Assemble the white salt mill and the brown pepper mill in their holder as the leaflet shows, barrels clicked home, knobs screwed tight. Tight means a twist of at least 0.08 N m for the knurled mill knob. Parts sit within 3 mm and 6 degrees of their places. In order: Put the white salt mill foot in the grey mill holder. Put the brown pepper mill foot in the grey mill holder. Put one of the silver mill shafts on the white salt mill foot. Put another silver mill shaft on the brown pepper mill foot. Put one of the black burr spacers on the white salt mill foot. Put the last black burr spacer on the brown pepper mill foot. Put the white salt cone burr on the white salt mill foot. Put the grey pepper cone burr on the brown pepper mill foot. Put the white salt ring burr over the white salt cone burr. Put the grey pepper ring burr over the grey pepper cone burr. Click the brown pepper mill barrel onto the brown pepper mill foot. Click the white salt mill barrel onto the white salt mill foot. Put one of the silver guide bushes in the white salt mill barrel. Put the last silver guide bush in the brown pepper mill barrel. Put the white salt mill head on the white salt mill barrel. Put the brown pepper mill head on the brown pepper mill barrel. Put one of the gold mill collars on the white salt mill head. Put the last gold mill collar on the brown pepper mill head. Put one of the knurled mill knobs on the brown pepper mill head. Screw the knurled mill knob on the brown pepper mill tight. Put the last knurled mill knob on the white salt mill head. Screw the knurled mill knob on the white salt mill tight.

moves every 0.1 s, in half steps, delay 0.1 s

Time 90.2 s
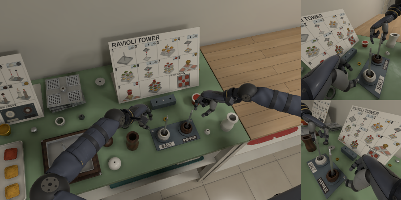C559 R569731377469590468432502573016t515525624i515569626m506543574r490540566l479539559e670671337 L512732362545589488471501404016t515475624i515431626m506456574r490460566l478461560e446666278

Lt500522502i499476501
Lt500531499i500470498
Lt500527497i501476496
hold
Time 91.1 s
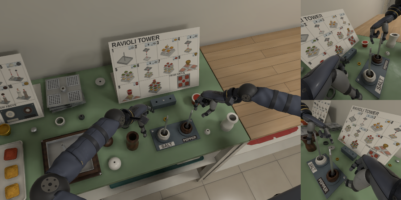C559 R569731377469590468432502573016t515525624i515569626m506543574r490540566l479539559e670671337 L512732362545589488471501404071t515512623i515395624m506456574r490460566l478461560e446666278

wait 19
R500498500 L503496500t501498501i500502501
R499486508500496500500 L510482500501500502500t500485502i499515502
R498470517501490502500 L520464499t500484500i500517498
R496454527501486502500e488488510 L533442502500500503500t500488498i500513496
R497444534498482501500e480484517 L543426501t500492493i500510486
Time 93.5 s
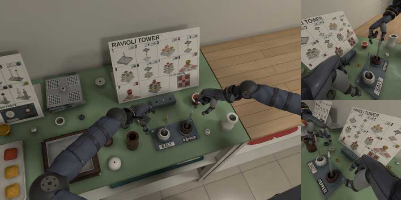C559 R569728379470590468429501571016t515525624i515569626m506543574r490540566l479539559e669671338 L514728362544589488472501404052t515500625i515409625m506456574r490460566l478461560e447663278

R497432541498480501500 L550414501500500503500t501490487i501511485
R496426545501478502500 L552410501500500503500t501490485i502510488
R495430541501478502500 L560412500t501490489i501503495e530434517
R495440535498482501500 L568420501503500503500t500496495i500502499e536436522
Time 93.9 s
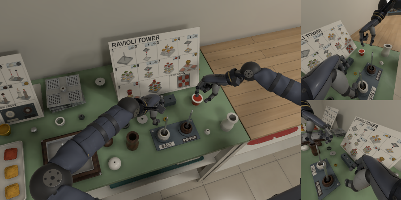C559 R568714387474589464420501559016t515525624i515569626m506543574r490540566l479539559e664668342 L525710362542590488472500404031t516486612i516424608m506456574r490460566l478461560e451651281

R497452528500486500500 L581434501501500504500t500497498e547440529
R499466521500490500500 L594452501500500503500e559446534
R499482511501494502500 L603472503500500503500t500496499i500504499m500500498r500500498l501500498e569452539
R500494503 L608486502503500503500t500499500i500501500m500501500r500500501l501500500e577458543
